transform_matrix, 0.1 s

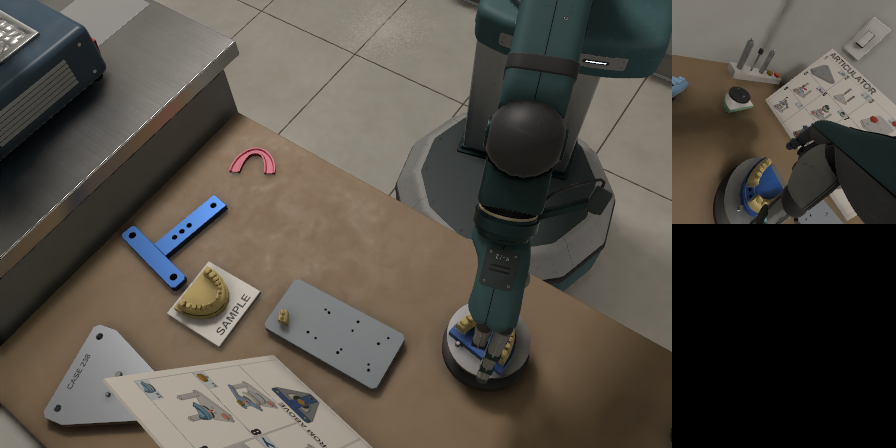R 689 78 100, -1 4 -100, 100 5 0, 72, tips 15 -12 123, 15 105 124, 6 43 75. Camera 987 71 797, -45 -27 -85, -39 92 -9
matrix: -0.045 0.999 -0.005 0.689 0.998 0.045 0.037 0.078 0.038 -0.004 -0.999 0.100; gripper: 0.072; thumb: 0.015 -0.012 0.123; index: 0.015 0.105 0.124; middle: 0.006 0.043 0.075

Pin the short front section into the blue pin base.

matrix: -0.015 1.000 0.007 0.690 0.999 0.015 0.048 0.071 0.048 0.008 -0.999 0.100; gripper: 0.050; thumb: 0.015 0.005 0.125; index: 0.015 0.094 0.125
